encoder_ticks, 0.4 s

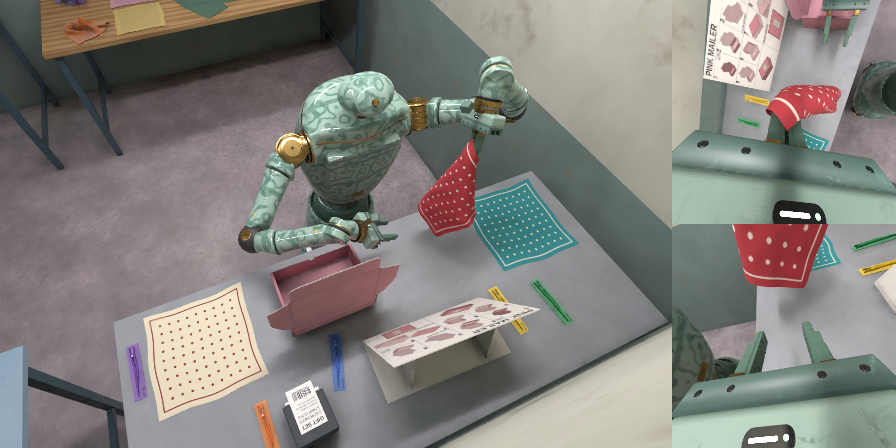R joints 74 46 -54 122 -95 66 -45, 455 -34 958, -1 87 -50, 100 1 -1, 50. L joints 135 41 -59 96 160 -137 25, 476 172 1239, 40 -31 -86, -91 0 -42, 2. Torso joints 194. Base. Camera 1017 -471 2039, -50 22 -84, 39 92 1
2889,2574,1437,3432,971,2798,1531,50,3584,2510,1378,3141,3867,487,2336,2,194,0,0,2048

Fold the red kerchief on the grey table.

2870,2579,1452,3441,986,2779,1528,50,3614,2512,1329,3152,3840,508,2425,0,194,0,0,2048
